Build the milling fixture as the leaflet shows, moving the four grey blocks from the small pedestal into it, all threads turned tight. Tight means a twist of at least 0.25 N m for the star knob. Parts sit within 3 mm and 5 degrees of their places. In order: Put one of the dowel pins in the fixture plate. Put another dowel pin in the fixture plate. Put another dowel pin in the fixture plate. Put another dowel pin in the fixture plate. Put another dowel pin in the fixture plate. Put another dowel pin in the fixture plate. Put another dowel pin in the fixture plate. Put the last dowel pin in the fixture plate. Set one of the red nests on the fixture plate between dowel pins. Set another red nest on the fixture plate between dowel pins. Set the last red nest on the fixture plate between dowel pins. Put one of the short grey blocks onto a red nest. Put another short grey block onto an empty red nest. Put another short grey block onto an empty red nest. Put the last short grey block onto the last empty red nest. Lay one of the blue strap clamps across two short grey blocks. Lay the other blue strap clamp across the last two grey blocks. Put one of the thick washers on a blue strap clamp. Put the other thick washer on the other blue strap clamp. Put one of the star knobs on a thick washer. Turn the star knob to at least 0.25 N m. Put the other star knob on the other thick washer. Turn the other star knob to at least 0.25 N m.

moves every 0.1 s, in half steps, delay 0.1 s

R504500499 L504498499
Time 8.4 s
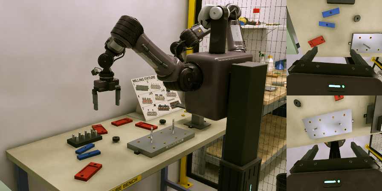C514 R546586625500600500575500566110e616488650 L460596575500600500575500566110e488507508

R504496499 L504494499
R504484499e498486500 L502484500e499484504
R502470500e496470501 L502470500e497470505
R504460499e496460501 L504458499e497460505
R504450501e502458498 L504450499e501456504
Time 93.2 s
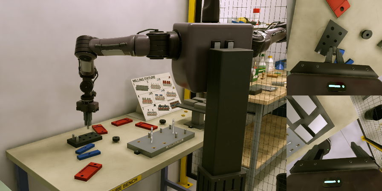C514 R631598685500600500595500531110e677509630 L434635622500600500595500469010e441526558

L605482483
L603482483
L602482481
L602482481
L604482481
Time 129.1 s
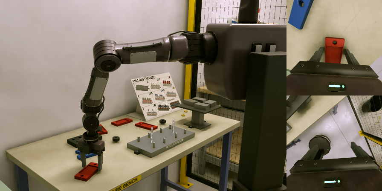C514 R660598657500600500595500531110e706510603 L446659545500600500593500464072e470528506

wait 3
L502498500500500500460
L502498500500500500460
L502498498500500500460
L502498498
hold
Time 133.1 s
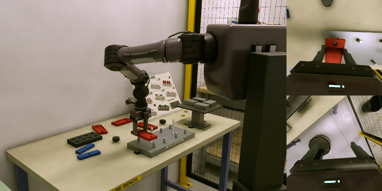C514 R660598658500600500595500531110e706510602 L501641604500600500570500572059e475535544

L509512504
L504504501500498500500
hold
hold
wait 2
L497498496
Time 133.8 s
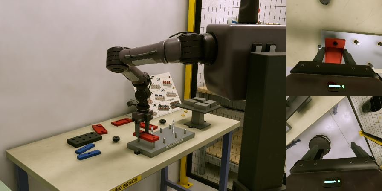C514 R660598657500600500595500531110e706510602 L502643605500600500568501573059e476536546

hold
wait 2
L499500496
L501504496
L503506495502500500500
L506508497
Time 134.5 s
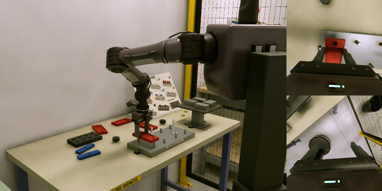C514 R660598657500600500595500531110e706510602 L501644605500600500568500573059e476537546

L503508495
L500508498
L500508498
L500508498
L500508498
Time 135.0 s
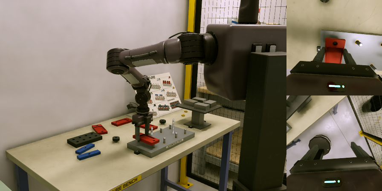C514 R660598657500600500595500531110e706510602 L502647605500600500568500573059e476538546

L502508498
L502510498
L500510498
L500508498
L500508498
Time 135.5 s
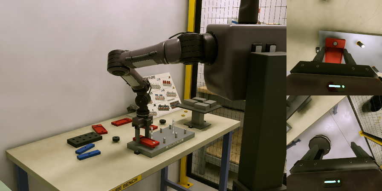C514 R660598657500600500595500531110e706510602 L502650605500600500568500573059e477540547

L500508498e506500511
L499508496
L500508498
L499508496
hold
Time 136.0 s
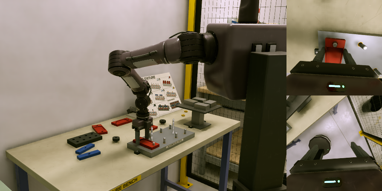C514 R660598657500600500595500531110e706510602 L502652605500600500568500573059e478540548

hold
L500498498
hold
hold
hold
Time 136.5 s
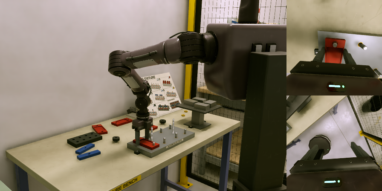C514 R660598657500600500595500531110e706510602 L502652605500600500568500573059e478540548

hold
hold
hold
hold
L500498498500500500513
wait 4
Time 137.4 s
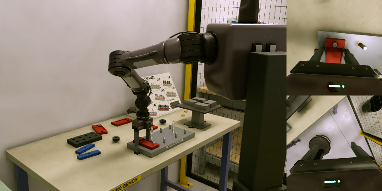C514 R660598657500600500595500531110e706510602 L502652605500600500568500573072e478540548

L501490496
L501474496
L499452496
L497430496
L496416499500518500500
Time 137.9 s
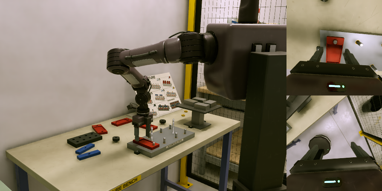C514 R660598657500600500595500531110e706510602 L502642605500600501568500573072e476536545

L490410502500544500500
L484430503500570500500e494460499
L480468504498588500500
L480494504498598500500
L481504506500600500500
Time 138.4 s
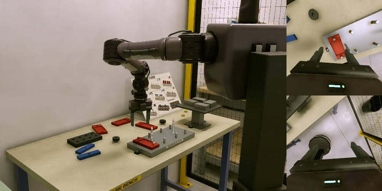C514 R660598657500600500595500531110e706510602 L498629606500600500599500514072e473528543

L479506506500600500500e505490515
L478508504500600500500e505486517
L478512504500602502500e505490517
L478514504500602502500e507492517
L479514506500602500500e508494519
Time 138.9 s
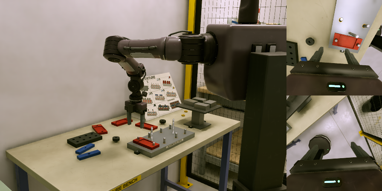C514 R660598658500600500595500531110e706509602 L491632608500600500561500421072e474525546

L479516506500604500500e508494521
L478516504500604502500e508496521
L481512506502602500500e508490521
L480516504502602500500
L478516504502604500500e509504515
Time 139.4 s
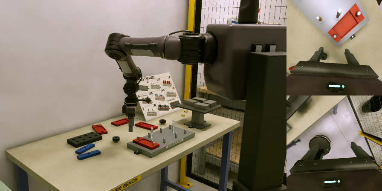C514 R660598657500600500595500531110e706510602 L485637610500600500467500406072e476523550

L478514504500598500500e507514515
L480514502500588502500e506512513
L486512503502574502500e506504513
L490508502500558500500e507508515
L492504501500542500500e505510507
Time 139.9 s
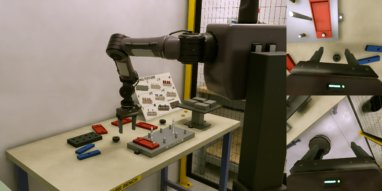C514 R660598657500600500595500531110e706510602 L481640612500600500416500446072e477525552

L496502499500526500500e503512506
L496500499500512500500
L497500496500504500500
hold
hold
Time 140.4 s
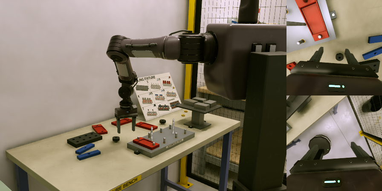C514 R660598657500600500595500531110e706510602 L480641612500600500409500457072e477526552

hold
B502500500
B508500500
B516501500
B524501500
B531501500
